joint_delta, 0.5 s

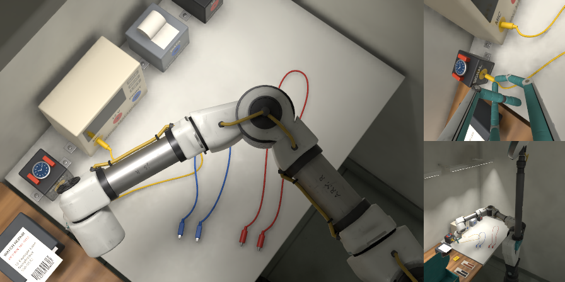R joints 99 22 -100 85 -117 76 81, 701 -31 892, 52 -12 -85, -83 18 -53, 34, tips 0 54 154, 7 3 198, -6 6 198. Torso joints 303. Base. Camera 289 23 2263, 16 -23 -96, -82 -57 0

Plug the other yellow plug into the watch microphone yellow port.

R501498502490502498492501t500499500i484499495m515494494 B500500500
